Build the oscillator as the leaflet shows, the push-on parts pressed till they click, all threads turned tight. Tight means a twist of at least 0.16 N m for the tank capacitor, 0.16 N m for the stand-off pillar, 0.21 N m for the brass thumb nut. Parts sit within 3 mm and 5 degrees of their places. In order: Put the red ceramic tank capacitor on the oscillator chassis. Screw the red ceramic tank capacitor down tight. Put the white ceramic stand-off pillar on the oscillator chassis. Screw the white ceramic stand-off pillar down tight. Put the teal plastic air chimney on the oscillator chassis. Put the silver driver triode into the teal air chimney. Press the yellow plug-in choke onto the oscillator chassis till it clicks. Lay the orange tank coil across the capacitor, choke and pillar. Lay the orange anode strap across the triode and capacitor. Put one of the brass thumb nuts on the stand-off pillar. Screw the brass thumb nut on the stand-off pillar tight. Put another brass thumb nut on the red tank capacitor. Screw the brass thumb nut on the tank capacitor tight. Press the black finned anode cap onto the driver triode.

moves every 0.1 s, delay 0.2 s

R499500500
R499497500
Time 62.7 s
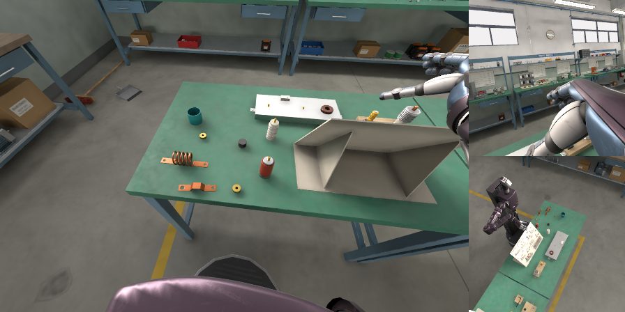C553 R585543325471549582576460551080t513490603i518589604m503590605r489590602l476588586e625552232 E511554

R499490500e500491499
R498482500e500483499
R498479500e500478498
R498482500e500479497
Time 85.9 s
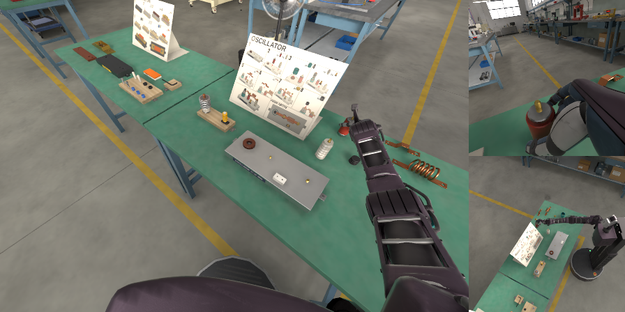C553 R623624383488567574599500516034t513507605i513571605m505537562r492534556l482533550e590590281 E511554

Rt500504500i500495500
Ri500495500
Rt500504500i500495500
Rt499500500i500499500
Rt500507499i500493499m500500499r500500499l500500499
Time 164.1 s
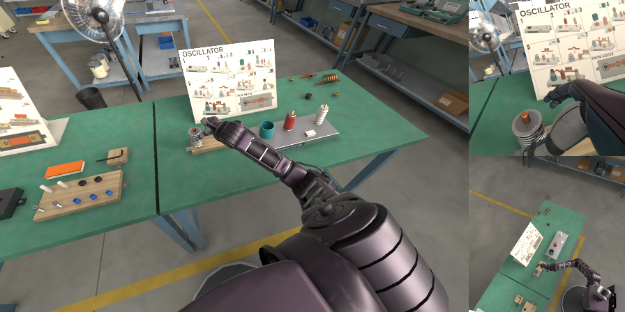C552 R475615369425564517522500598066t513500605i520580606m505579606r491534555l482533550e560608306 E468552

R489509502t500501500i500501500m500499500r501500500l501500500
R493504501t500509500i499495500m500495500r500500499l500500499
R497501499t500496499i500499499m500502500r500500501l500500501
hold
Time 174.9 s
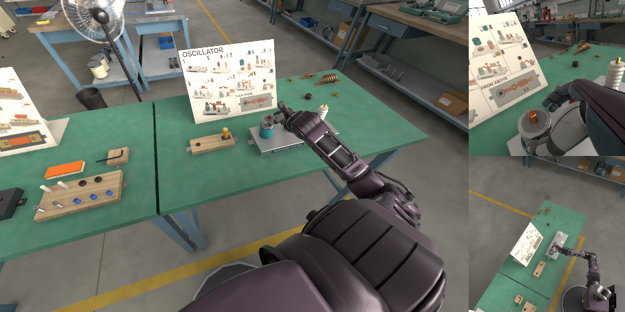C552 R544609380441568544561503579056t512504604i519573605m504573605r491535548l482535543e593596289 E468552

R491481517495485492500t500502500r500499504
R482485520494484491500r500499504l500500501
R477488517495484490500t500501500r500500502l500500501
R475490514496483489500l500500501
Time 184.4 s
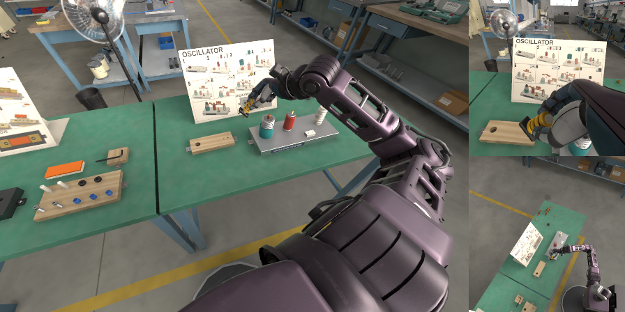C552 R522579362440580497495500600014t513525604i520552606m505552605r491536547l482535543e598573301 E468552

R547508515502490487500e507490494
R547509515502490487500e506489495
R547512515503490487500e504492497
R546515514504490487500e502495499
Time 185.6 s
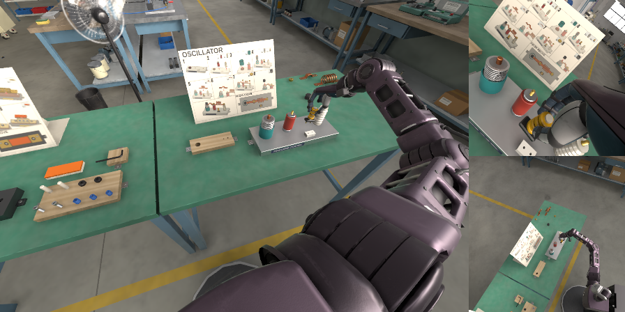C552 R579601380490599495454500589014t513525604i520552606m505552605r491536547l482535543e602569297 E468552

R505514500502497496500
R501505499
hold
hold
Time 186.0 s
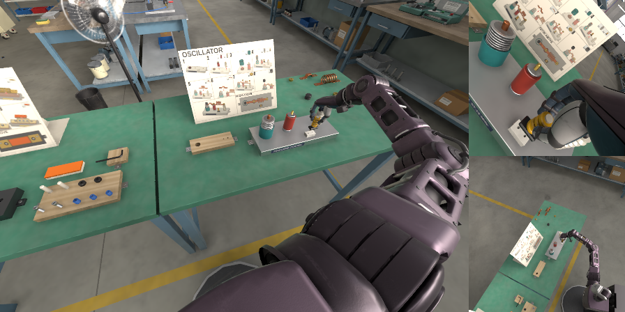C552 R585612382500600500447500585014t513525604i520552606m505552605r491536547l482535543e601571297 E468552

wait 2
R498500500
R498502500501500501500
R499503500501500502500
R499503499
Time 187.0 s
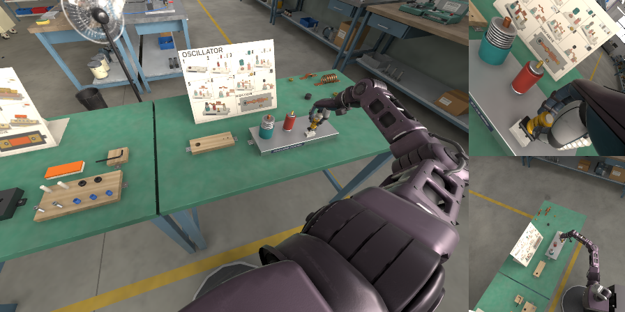C552 R585614382498600500447499585014t513525604i520552606m505552605r491536547l482535543e601572297 E468552

R499504499
R499504499
R499504499
R499504499
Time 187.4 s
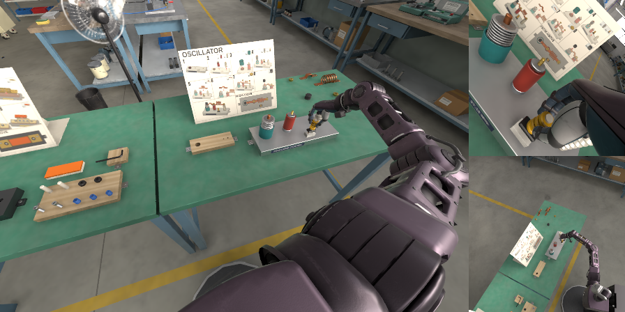C552 R585616382497600501447498585014t513525604i520552606m505552605r491536547l482535543e601573297 E468552

R499504499
R499504499
R499504499
R499504499
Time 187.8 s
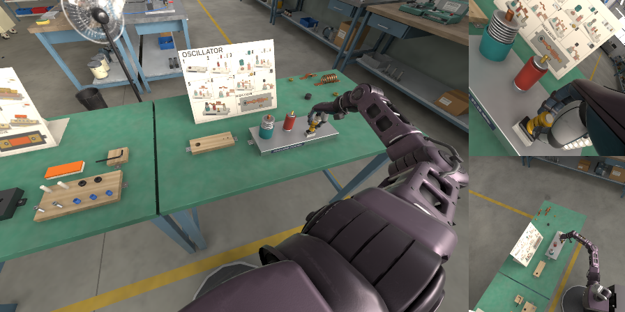C552 R585618382497600501447498585014t513525604i520552606m505552605r491536547l482535543e600574297 E468552

R499504499
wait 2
R499505499t504528488i498485494m499487494r500500501l500500501
R499506499t506538480i497479491m499482491
R499507499t506538479m499482490
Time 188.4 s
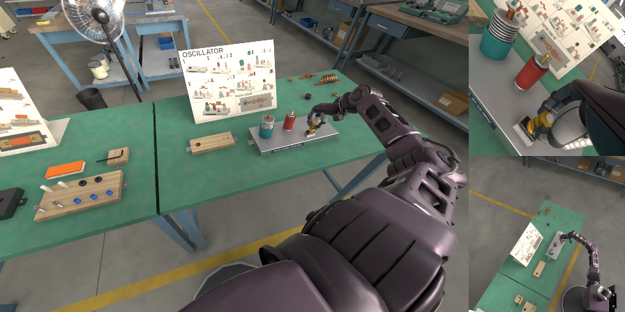C552 R585618383497600502447497585014t513525604i520552605m505552605r491536547l482535543e600574297 E468552

R499509500t506538479i497479490r500501499
R500511501i501477490m502484491l500500499
R500514500
R499516499t504538479i496480491
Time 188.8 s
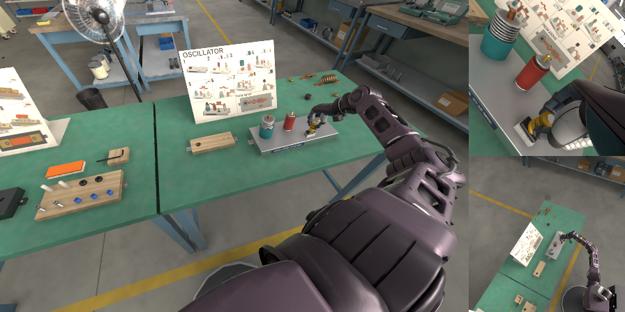C552 R585619383497600502447497584013t514526604i519551605m504551604r491536547l481535543e600575298 E468552

R498518498498500500500
R497518498
R497519498
hold
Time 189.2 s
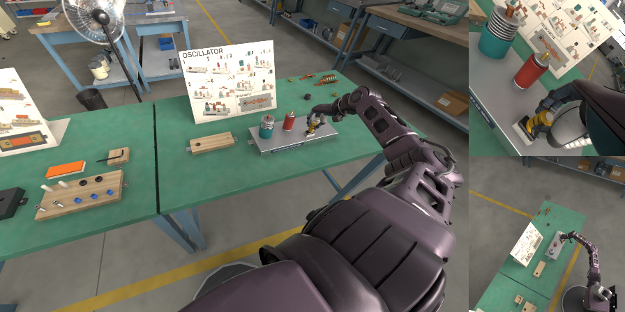C551 R586619384497600503447496585013t516525604i524550605m508552604r491536547l481535542e600575299 E468552

hold
R498515498
R498511498
R497507498
R497503498
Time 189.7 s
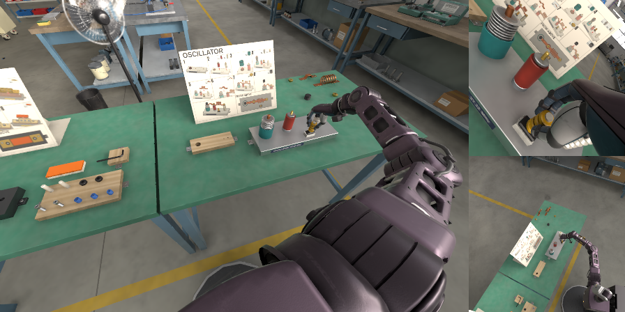C551 R586619384497600502447496585013t515525604i524549605m508551604r491536547l481535542e599575299 E468552

R497499498
R497495498
hold
hold
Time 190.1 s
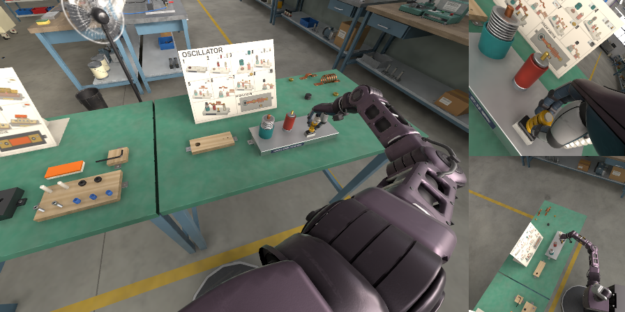C552 R585619382497600501447498585013t516525604i524549605m508552605r491536547l481535542e600574297 E468552

Rt502531486i493486494m497486493
R497495498t500511497i497495499m498495498
R497489498t500499500i501501500m500501500
R498479499t501497500i502502499m501503500
R498467499t501495499i502504499m502505499
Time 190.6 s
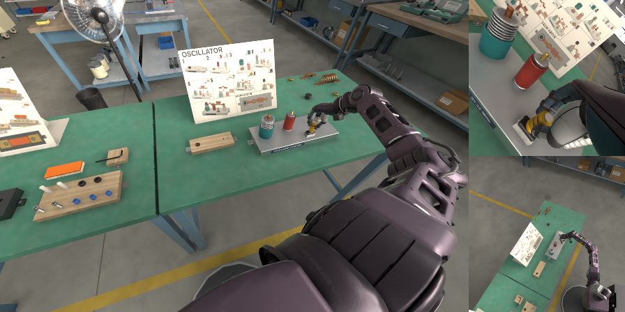C552 R585619382497600501447498585014t515525604i522551606m507552605r491536547l481535542e600574296 E468552

R498462497499501501500t499486499i501517500m500516500r500499503l501499503
R492464494496504506500t498477499i501525500m499525500
R485470491493508511500t498482500i498522500m498519500r500498506l501499505
R478476488492510514500t498490500i497512500m498510500r500500503l500499502e503497497
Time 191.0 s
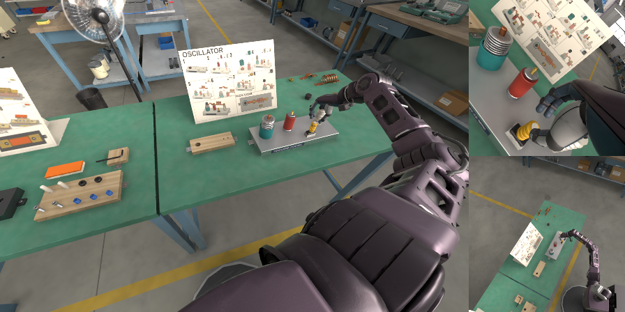C552 R585607382497600501447498585028t515518604i525557605m509559605r491536547l481535543e601571297 E468552

R474480485492510515500i496504500m498503500r500501503l500500501e505498493
R471484483493510515500i497501500r500500502l500500501e505502491
R471488483493510515500i498500500r500500502e505504489
R470491483494510516500e504508488
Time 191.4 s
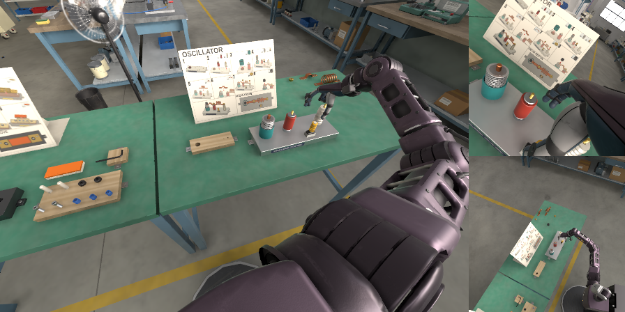C552 R576596377478597492459498591066t513500604i522578605m506578605r491535552l482533547e603569296 E468552

R469492483494510517500r500499501l500500501
R469493483495510517500l500500501
R468495482496510516500
R469496482497510516500r500499501l501500501
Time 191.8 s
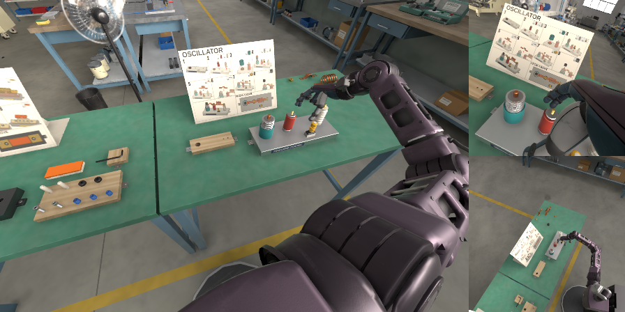C552 R564592370456589489473499596066t513500604i520579605m506579605r491535554l482533548e604573291 E468552

R471497484497509515500
R476498487498508512500
R482499489499506509500
R490499493499503506500
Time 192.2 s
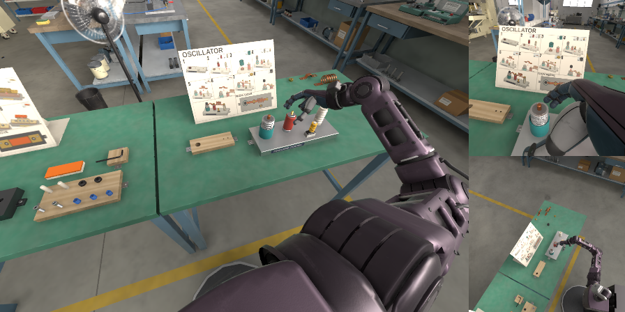C552 R551590363436577492487499599066t513500604i520579605m506579605r492534555l482533549e604581285 E468552

hold
hold
hold
R498500500
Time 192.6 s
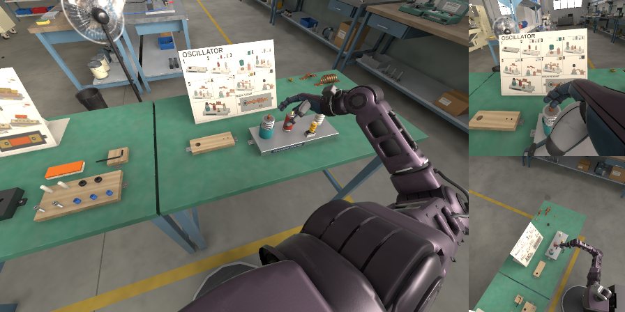C552 R546589361429570495493500600066t513500604i520579605m506579605r492533556l482533549e603585282 E468552

hold
B500498500
B500494500
B501489500
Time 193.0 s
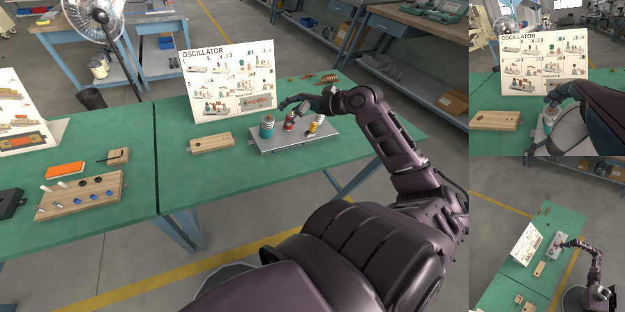C552 R546589361429570495493500600066t513500604i520579605m506579605r492533556l482533549e603584282 E468552

B501484500
B501479500
B501475501
B502471501
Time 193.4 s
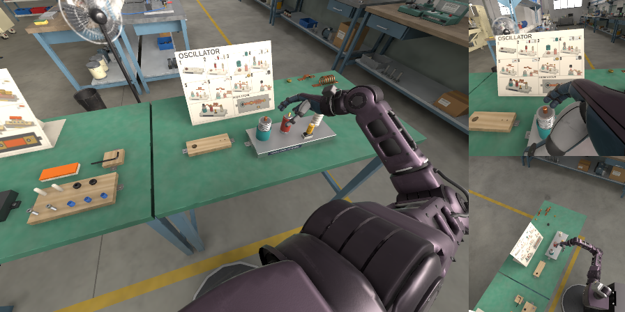C552 R546589361429570495493500600066t513500604i520579605m506579605r492533556l482533549e603585282 E468552

B502467500
B502464500
B502460501
B503457501
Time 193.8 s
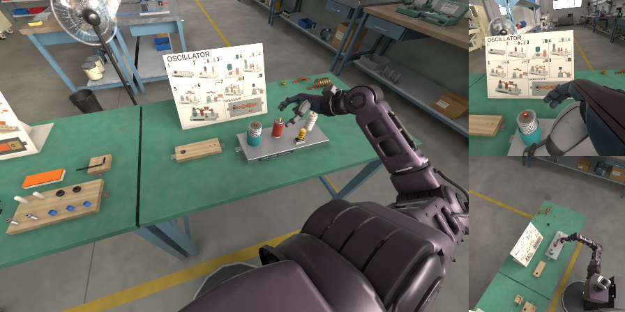C552 R546589361429570495493500600066t513500604i520579605m506579605r492533556l482533549e602585281 E468552

B503454500
B503451500
B503448501
B503445501
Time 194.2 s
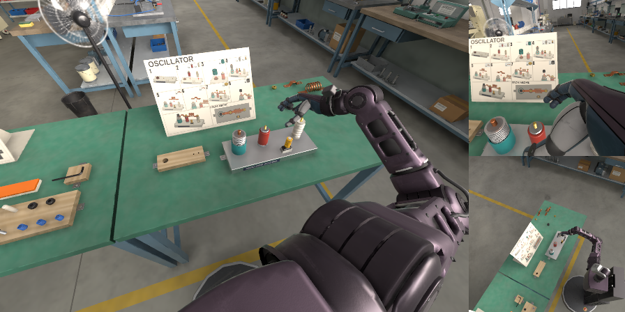C552 R546589361429570495493500600066t513500604i520579605m506579605r492533556l482533549e601585281 E468552

B503444501
B503442501
B503441501
B503439500
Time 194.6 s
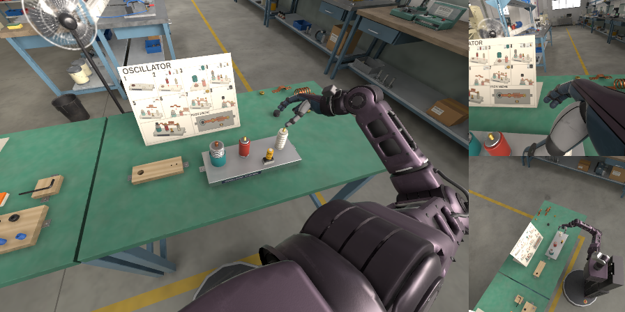C552 R546589361429570495493500600066t513500604i520579605m506579605r492533556l482533549e601584280 E468552

B504440500
B504439501
B504439501
B503439501
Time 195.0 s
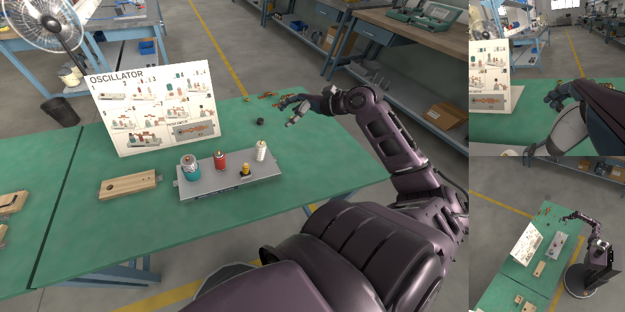C552 R546589361429570495493500600066t513500604i520579605m506579605r492533556l482533549e600585280 E468552

B503440501
B503441501
B503443500
B503446500
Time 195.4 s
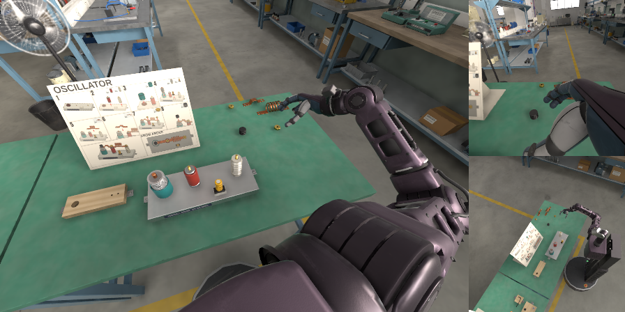C552 R546589361429570495493500600066t513500604i520579605m506579605r492533556l482533549e601584280 E468552

B503448501
B503450501
B503452501
B503455500
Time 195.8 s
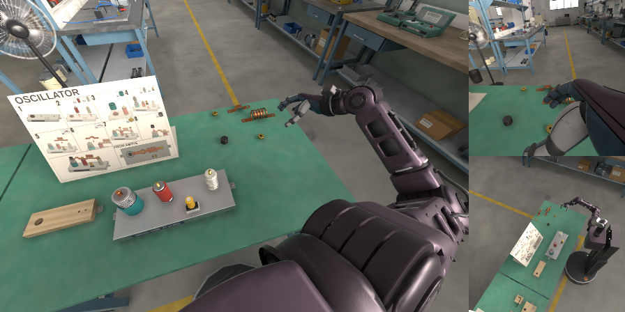C552 R546589361429570495493500600066t513500604i520579605m506579605r492533556l482533549e601584280 E468552

B502459500
B502462501
B502467501
B502470500
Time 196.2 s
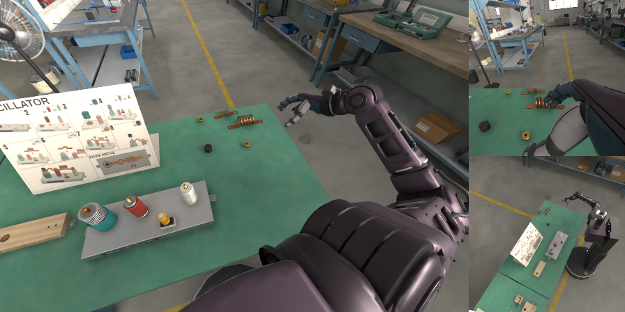C552 R546589361429570495493500600066t513500604i520579605m506579605r492533556l482533549e602584281 E468552

R498499499 B502473500
B501478500
B501483500
B501487500
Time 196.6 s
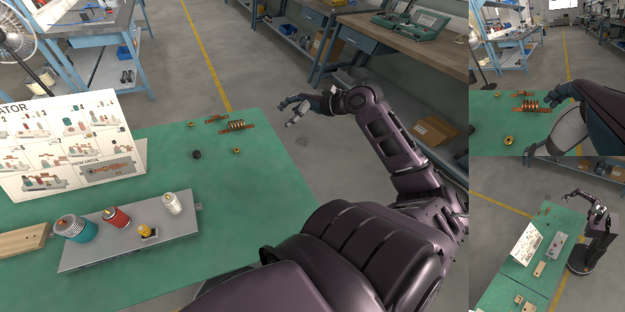C552 R546589361429570495493500600066t513500604i520579605m506579605r492533556l482533549e602584281 E468552

B500492500
hold
hold
hold
